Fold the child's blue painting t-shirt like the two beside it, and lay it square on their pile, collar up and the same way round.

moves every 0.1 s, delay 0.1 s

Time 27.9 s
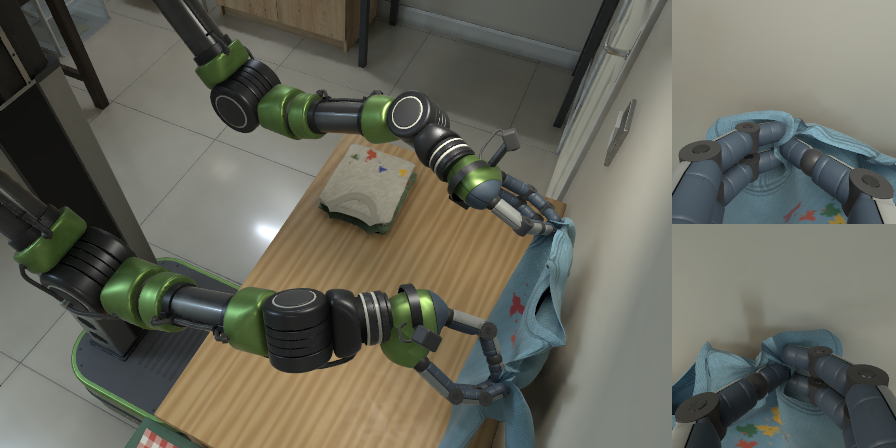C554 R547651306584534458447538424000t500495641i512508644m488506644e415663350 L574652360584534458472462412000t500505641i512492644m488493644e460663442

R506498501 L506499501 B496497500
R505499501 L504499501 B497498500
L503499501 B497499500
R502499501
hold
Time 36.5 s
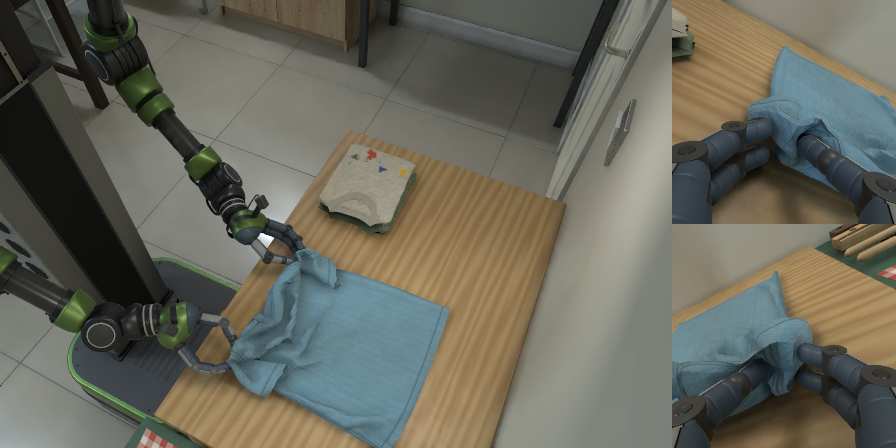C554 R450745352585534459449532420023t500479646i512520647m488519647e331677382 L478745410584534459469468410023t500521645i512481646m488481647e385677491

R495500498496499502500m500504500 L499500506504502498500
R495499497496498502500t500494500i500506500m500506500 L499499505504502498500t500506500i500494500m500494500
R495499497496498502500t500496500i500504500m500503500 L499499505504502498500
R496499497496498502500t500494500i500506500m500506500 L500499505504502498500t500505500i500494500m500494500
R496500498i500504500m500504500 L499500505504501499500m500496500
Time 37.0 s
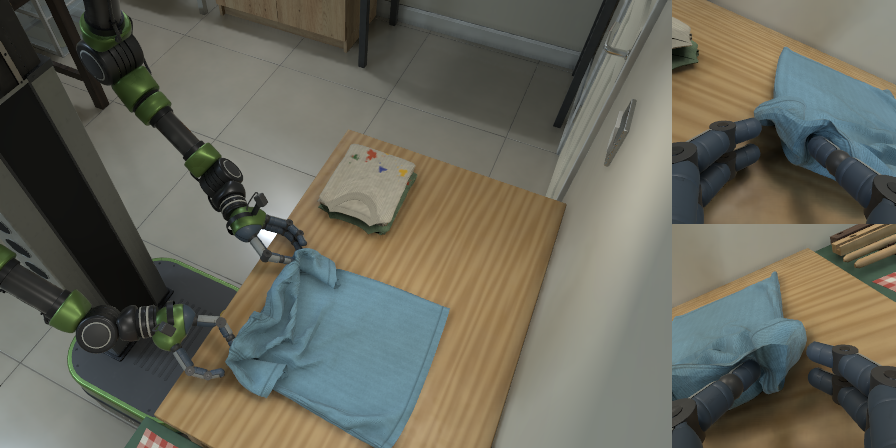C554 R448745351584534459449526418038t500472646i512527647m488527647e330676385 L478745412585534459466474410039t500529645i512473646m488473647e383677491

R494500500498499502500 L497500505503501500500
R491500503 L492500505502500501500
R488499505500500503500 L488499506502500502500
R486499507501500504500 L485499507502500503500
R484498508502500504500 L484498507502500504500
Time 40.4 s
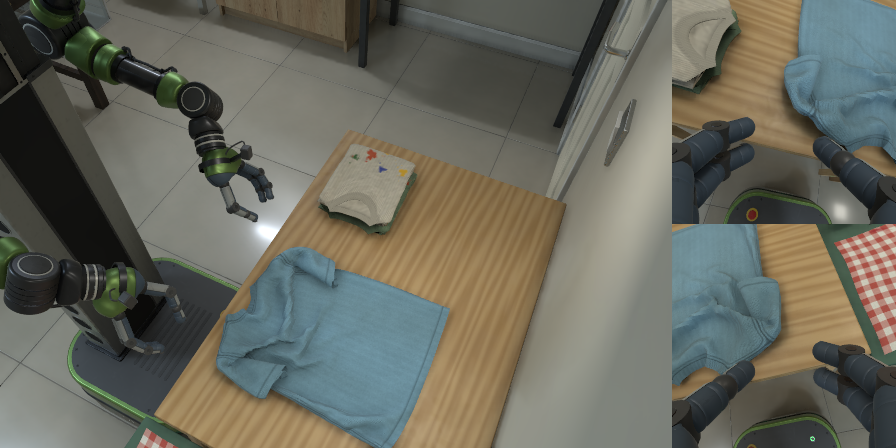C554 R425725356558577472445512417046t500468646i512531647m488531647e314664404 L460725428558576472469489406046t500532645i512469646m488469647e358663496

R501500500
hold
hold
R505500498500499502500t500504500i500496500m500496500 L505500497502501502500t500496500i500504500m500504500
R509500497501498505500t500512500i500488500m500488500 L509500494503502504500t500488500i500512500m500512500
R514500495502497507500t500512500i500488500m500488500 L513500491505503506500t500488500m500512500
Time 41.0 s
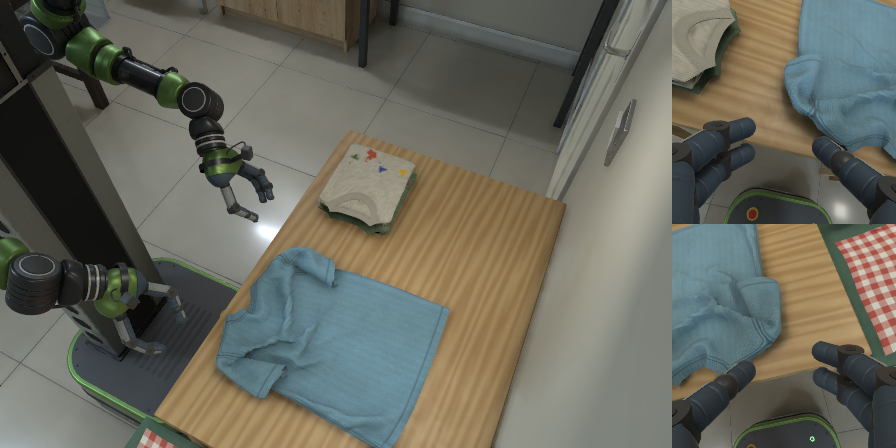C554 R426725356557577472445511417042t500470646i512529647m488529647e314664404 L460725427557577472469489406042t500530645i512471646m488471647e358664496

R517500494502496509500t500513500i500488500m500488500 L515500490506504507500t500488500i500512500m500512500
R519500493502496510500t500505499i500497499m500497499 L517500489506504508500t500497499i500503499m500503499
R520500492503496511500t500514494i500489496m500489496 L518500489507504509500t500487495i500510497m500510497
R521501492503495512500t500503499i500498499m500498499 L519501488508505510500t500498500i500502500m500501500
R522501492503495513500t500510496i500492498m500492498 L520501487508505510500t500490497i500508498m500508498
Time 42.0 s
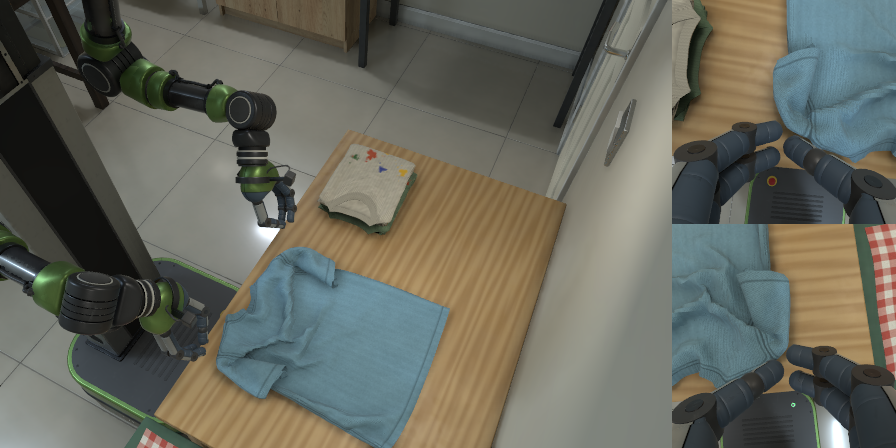C554 R441726350534593485454502411000t500494642i512509644m488509644e337678386 L474726418533593483458498409000t500505641i512492643m488493644e384678484

R525504490504494514500 L522504487509506512500
R525505490503494513500i500503501 L523506487508506511500m500497501
R525508490503493511500 L523508487507507510500
R525512489503493510500 L524511487506506509500
R525515489503494509500 L523514488505506508500
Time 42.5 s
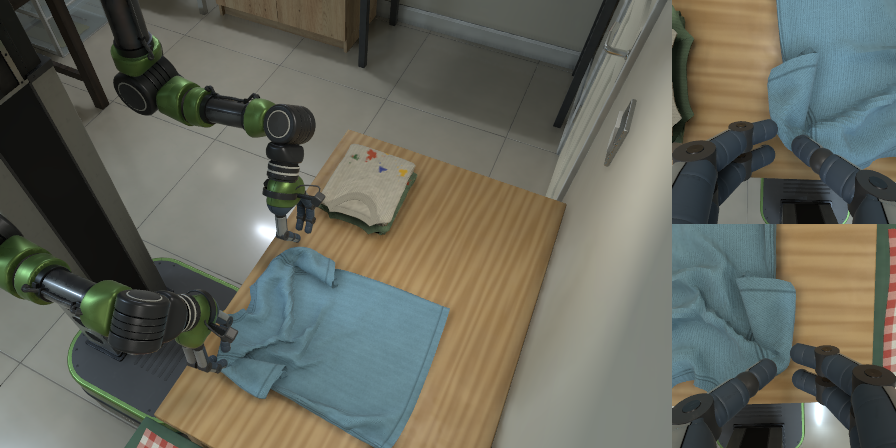C554 R451729346518598492462499408011t500485646i512514646m488513646e356682375 L483729413518598491451501413012t500515645i512486647m488486647e404682474

R523517490503494508500 L522517488505506508500
R521518491503494508500 L519519490504506508500
R517519493503494508500 L515519491504506507500
R512518495503495508500 L511519493504506507500
R508518497503496506500 L506518495503504505500
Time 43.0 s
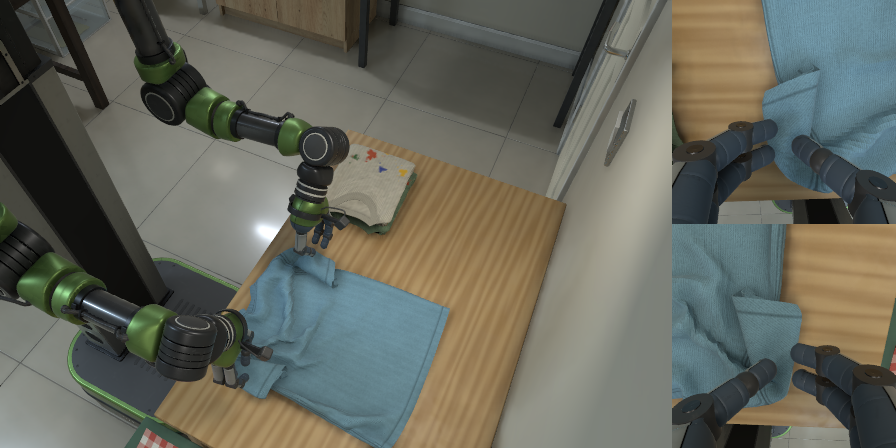C554 R459736343507600497470499405011t500485646i512514646m488513646e371682367 L491736409506600496444501417012t500515645i512486647m488486647e419682466

R504517499 L503517497
R502517500501499502500 L501516498501501502500
R501516501 L500516499
R501515501500500501500 L500515499501500501500
R501515501501500501500 L499515499501500501500
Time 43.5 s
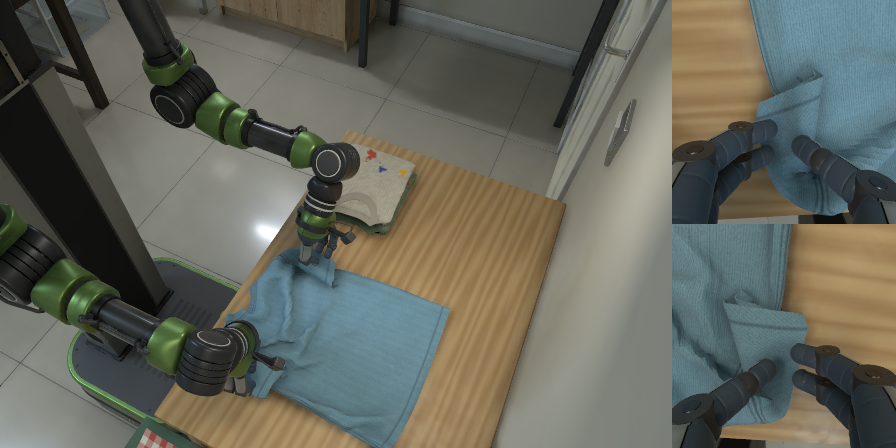C554 R461743342502600499472500404011t500485646i512514646m488513646e377680364 L492743408502600499441500419012t500515645i512486647m488486647e425681463

R501514501 L500514499
R500513501501500501500 L500513500500500501500
R500512501 L500512500500500501500
R500510501 L500510500
R500507501 L499507500
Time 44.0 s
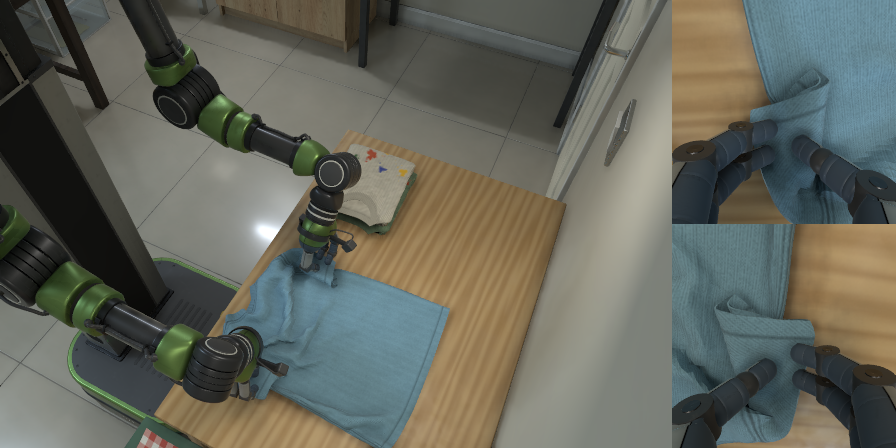C554 R461749342500600500472500404011t500485646i512514646m488513646e379680363 L492749407500600500441500419012t500515645i512486647m488486647e426680462

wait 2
Rt500499500
hold
Rt500498500 Lt500501501
R499500500
R497501498500503500500 L500501503500497500500
R495501497500506500500t500498501 L500502506500494500500
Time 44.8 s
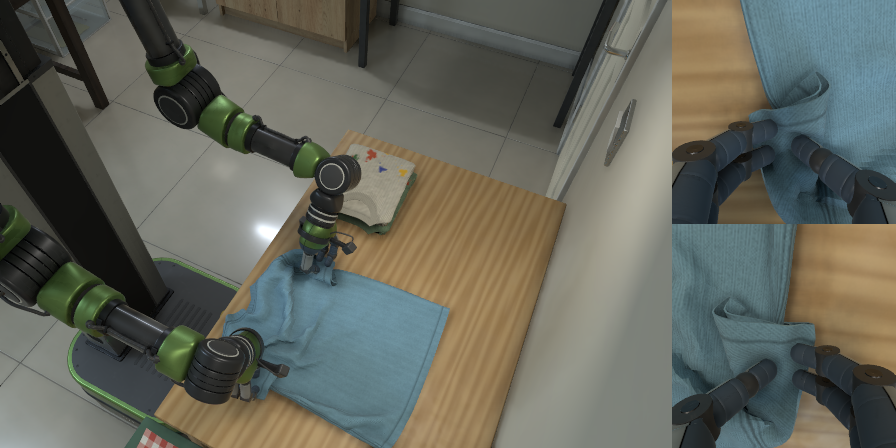C554 R461750343500600500472500404011t500486645i512514646m488513646e380680363 L492750407500600500441500419011t500515645i512486647m488486647e427680462

R493502495500508500500 L500502509500492500500
R492501495500509500500 L500502510501491500500
R492501494500510500500 L500502511501490500500
R492501494500510501500 L500502511501490500500
R492501494499510501500 L499503512500490500500
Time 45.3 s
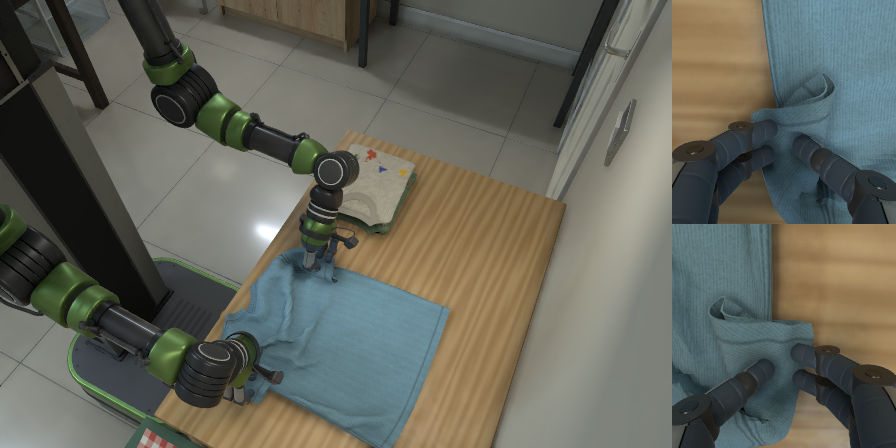C554 R459750341501600501463501407012t500484646i512514646m488513646e377680364 L492750410500600500449500414012t500516646i512486647m488486647e425681463

R491502495499510501500 L499503512500490500500
R490502495499510500500 L499503512500490500500
R490502494500510500500t500501500 L499503512501490500500
R490502494500510500500 L498503512501490500500t500499500
R490502494500510500500 L498503513501490500500
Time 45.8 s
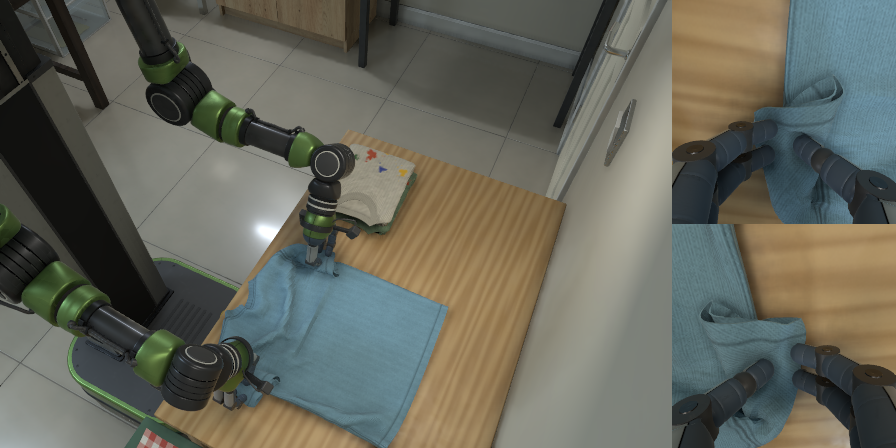C554 R456750339500600500451501413013t500483646i512514646m488513646e373681365 L493750413500600499461499408013t500516646i512486647m488486647e422681466

R489502495499510500500t500502500 L498504513501490500500
R490502495499510500500 L498504513501490500500
R489502495499509501500 L497503513501490500500t500498500
R489501495500509501500t500501500 L498503513501490500500
R489501495500510501500 L497503513501490500500
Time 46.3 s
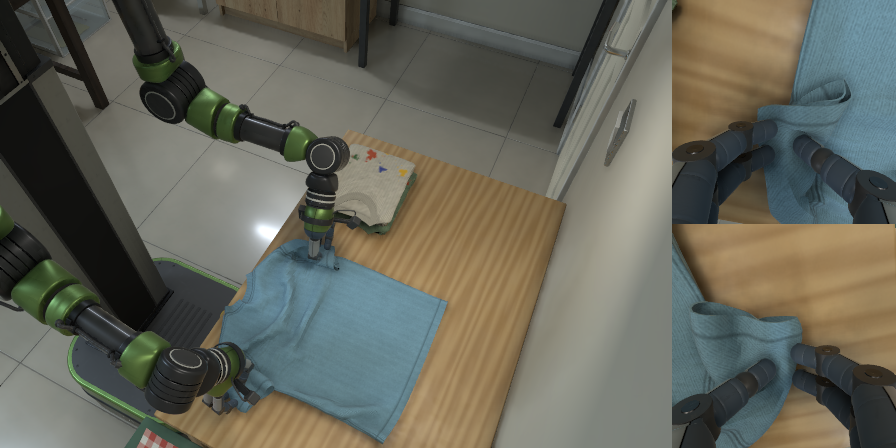C554 R453751337501600500440501420012t500485645i512514646m488513646e369682367 L492750417500600499473499404013t500516646i512486647m488486647e418682468

R490501495500510500500 L497503512501491500500t500499500
R492501496 L498503509501493500500
hold
L498503504
hold
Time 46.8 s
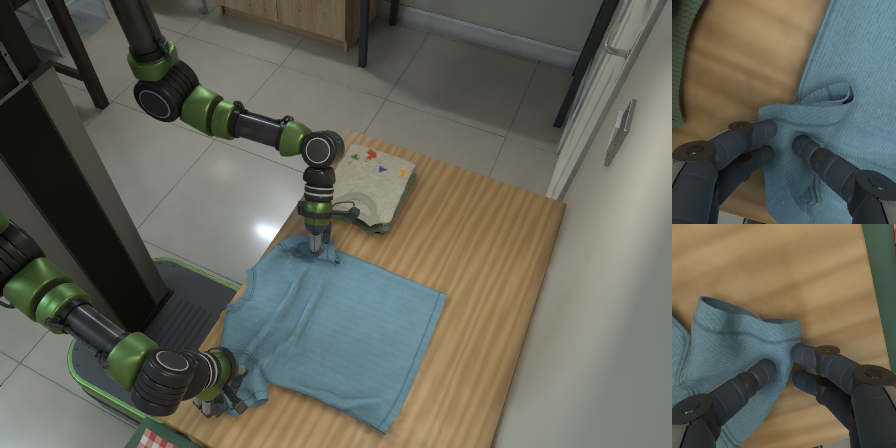C554 R450751335501600501432501426011t500485645i512514646m488513646e366682368 L492750421500600499483499401012t500515646i512486647m488486647e415682469

hold
hold
Lt500498499
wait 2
L499503502t500499500
R499502501 L499502501498500500500
L499501501493500501500
R499502501499500501500 L499501501488500502500
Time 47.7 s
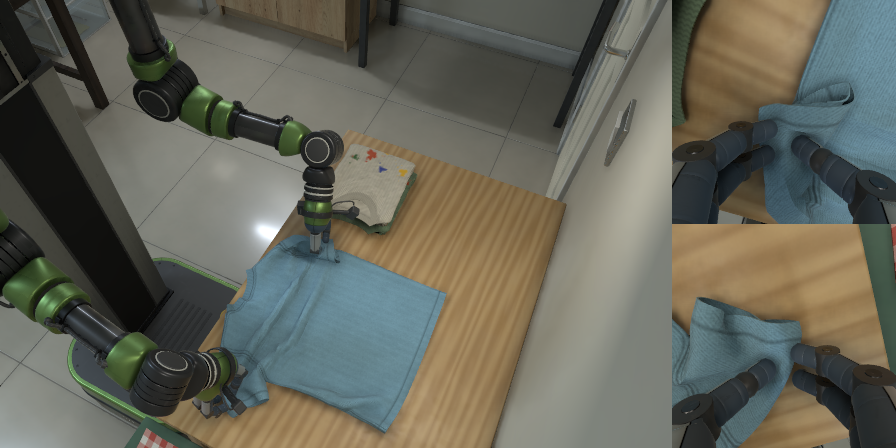C554 R450751335501600501432501427011t500485646i512514646m488513646e366682369 L492750421500600499484499401011t500515645i512486647m488486647e415682469

L500500502484500503500t500500501
R499502500 L500500502482500503500
Rt500499500 L500500503482500503500
R498502499500501500500 L499500503485498502500
R497502498500502500500 L499500503490497501500
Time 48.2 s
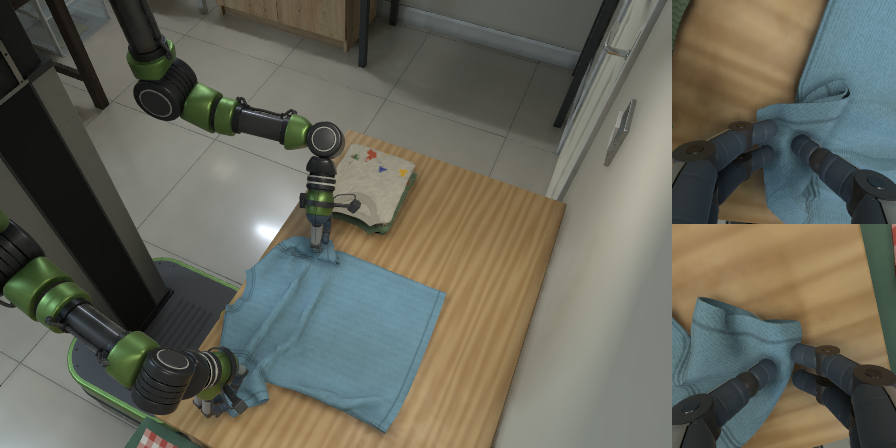C554 R450751335500600500432500427011t500486645i512514646m488513646e366682369 L492750421497598480484479403011t500515646i512486647m488486647e414682470

R495502497500503500500t500499501 L498500503495495501500t500501500
R494502497500504500500 L498501504498494500500
R493502497500505501500 L498501504499494500500
R493502496500505501500 L498500504500493500500i500498501
R493503496499505501500t500501500 L498500504500493500500
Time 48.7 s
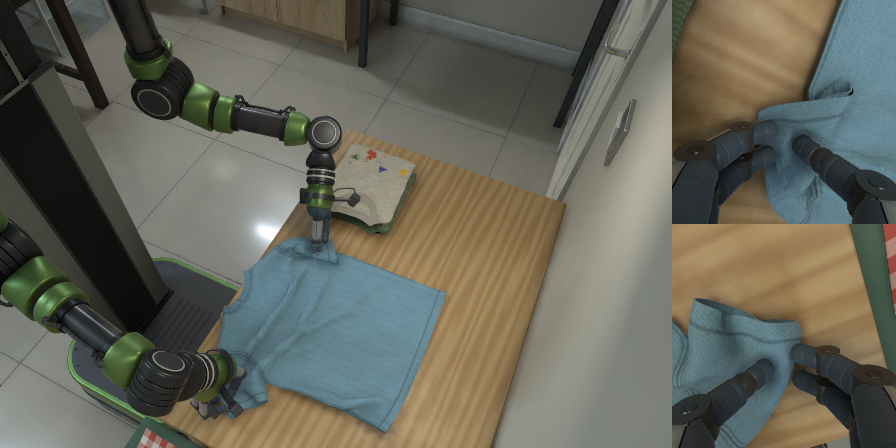C554 R449751334501600500429501429013t500484646i512514646m488513646e365682369 L491750422497596471489471405011t500515646i512487646m488487646e412682471

R493503496499505501500t500502500 L498500505500493500500i500497501m500498501
R493503496499505501500 L498500505500494500500
R493503496500505501500 L498500505500494500500i500497501
R493503496500505500500 L498500504500494500500
R493503496500505500500 L499500504500493500500i500496501m500498501
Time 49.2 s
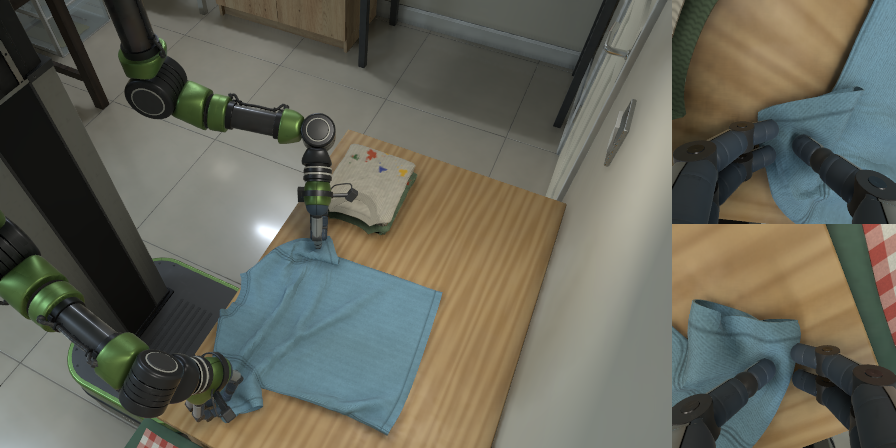C554 R447751333500600500424500435012t500485646i512514646m488513646e364682370 L491750424499596471499471404012t500515646i512487646m488487646e409682472

R493502496500505500500t500501500 L498500504500493500500
R492502496499505501500 L498501504500493500500
R492502496499505501500 L498501504500494500500m500498501
R493502496499505501500 L498501504500494500500
R493503497500505501500 L498501504500494500500m500497500
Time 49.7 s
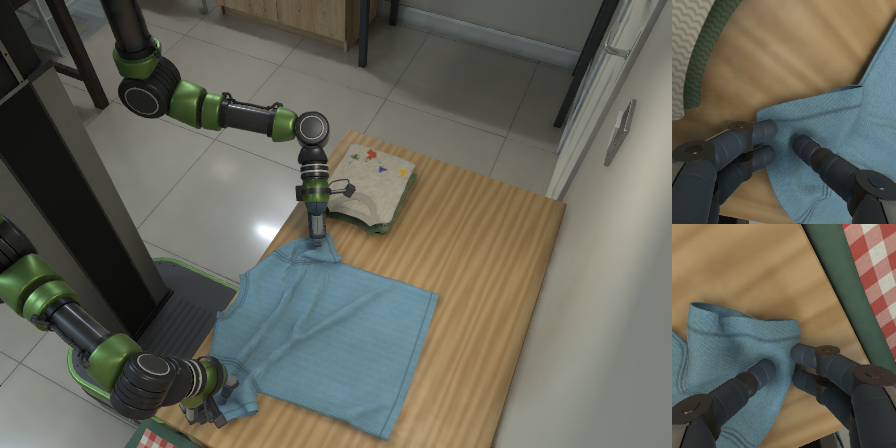C554 R445751331501600500420501440012t500485646i512514646m488513646e362682371 L491750426502596471507471405012t500515646i512486646m488487647e405682472

R494503497500505501500 L498501505500493499500
R493503497500505500500 L498500505500493499500
R493502496500505500500 L498500505500493500500m500497501
R493502497 L498500504500495500500i500496502
hold
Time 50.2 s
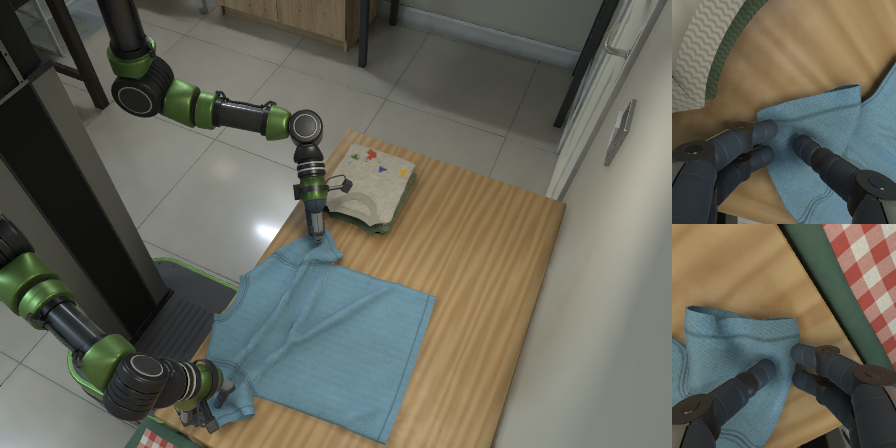C554 R443751330501600500417501445012t500485646i512514646m488513646e360682372 L490750427505596471514471405012t500515646i512487646m488486646e402682473

R497502499499501501500 L499501501500498500500
Lm500498501
hold
hold
R499497500t500497500i500504500m500505500 L499499500501501500500t500504500i500491501m500494501
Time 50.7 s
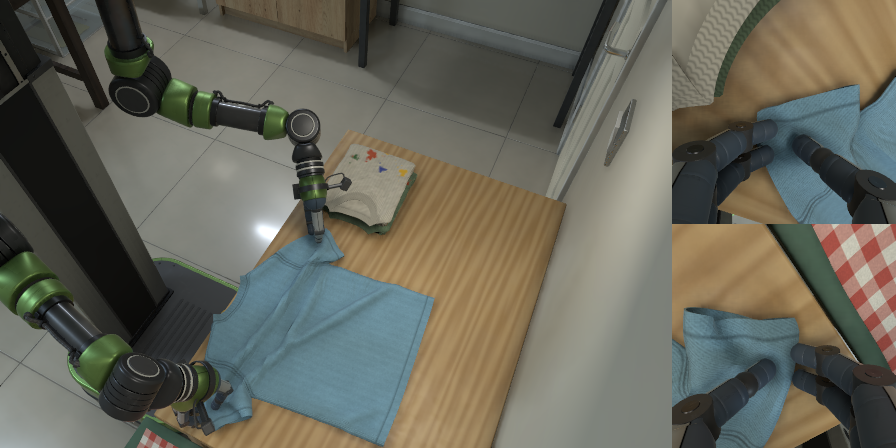C554 R442751329501600500415501447012t500485646i512514646m488513646e360682373 L490750428506596471518471406013t500515646i512486647m488485646e401682473

R499492500t500492500i500507500m500508500 L499497500t500508500i500486501m500489501
R500486501t500491499 L499494500502502500500i500485501m500488501
R501481501 L500493500502503500500i500487501m500489501
R502478503500500500500t500499500 L499492500502503500500i500491500m500493500
R504478503 L500490499502503500500i500495500m500500499
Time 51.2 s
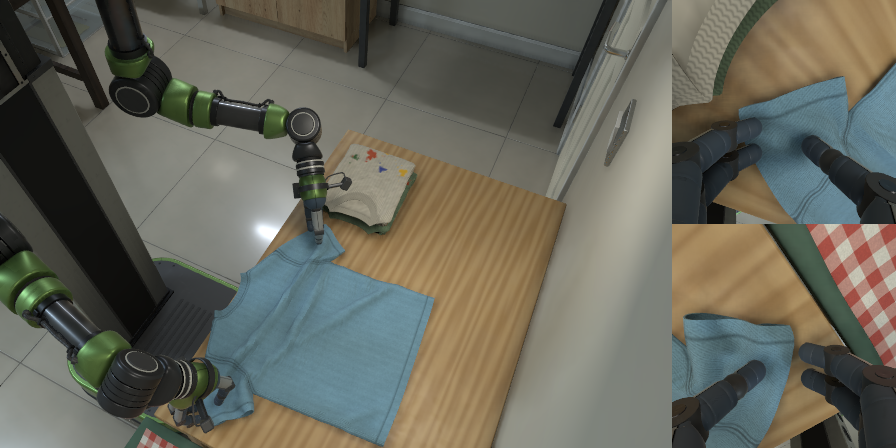C554 R442747329500600500415500447027t500476645i512520646m488521646e359682373 L490748428505596473516473405033t500523646i512473647m488474647e401682473

R505479504 L500489499503503500500i500503499m500504499
R507481505 L500489498503504500500i500507500m500505500
R509483507 L500489498503504500500i500507500
R510485509 L500490498503505500500i500505500m500502500
R513486511500499500500 L501489498504506499500
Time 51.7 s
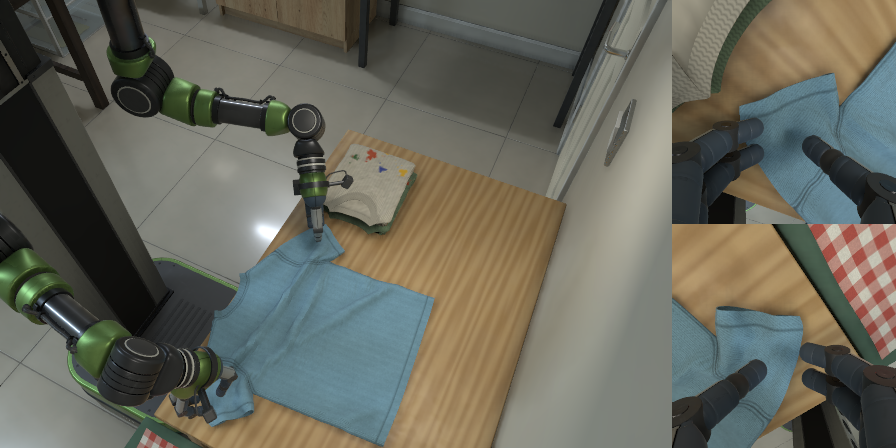C554 R445739331500600500415500447026t500478645i512521646m488521646e360682373 L490745427504597476512476404030t500523646i512476647m488477647e402682473

R515487514 L500489497505508499500
R519488517 L500490497506509499500
R522488520 L500490496506510500500
R526489524500499500500 L501490496506510500500
R529489526 L501490496506511500500
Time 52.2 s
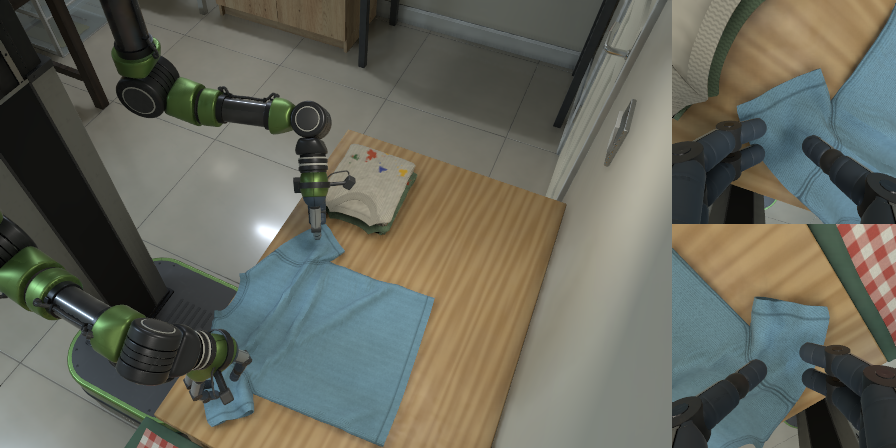C554 R452734337500600500416500446026t500478645i512521646m488521646e362682371 L491741426502599483501483401029t500523646i512478647m488478647e405682472

R531491529 L501491496506511500500
R532492530 L501491496506510500500
R533493532501499499500 L501492495506510500500
R534494533 L501492495506509500500
R535494533 L501493495505509500500
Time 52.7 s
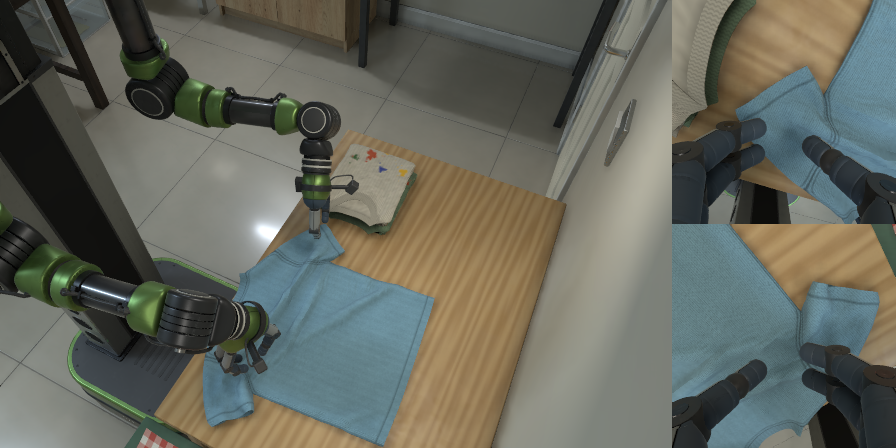C554 R464731348500600500416500445026t500478645i512521646m488521646e368682369 L491738424501600491487491401029t500523646i512478647m488478647e410682471

R534495533500499500500 L501493495505508500500
R533496531 L501494495504508500500
R532497530 L501495496504507500500
R529498528 L501495496504507500500
R526498525 L501496497503506500500
